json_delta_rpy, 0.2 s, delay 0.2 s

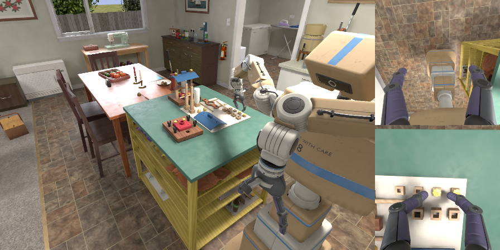R -276 -702 56, -26 0 -96, 0 100 0, 39, tips 0 -28 146, 0 28 146. L 407 41 264, 0 0 -100, 0 -100 0, 126, tips 0 75 146, 0 -74 147. Base. Camera 764 242 768, -44 -72 -53, -85 53 -2

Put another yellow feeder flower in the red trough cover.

{"right": {"position": {"x": 0.2, "y": -0.5, "z": -11.6}, "grip": 0.23, "thumb": {"thumb_x": 0.0, "thumb_y": 2.0, "thumb_z": 0.0}, "index": {"index_x": 0.0, "index_y": -2.5, "index_z": 0.0}}}
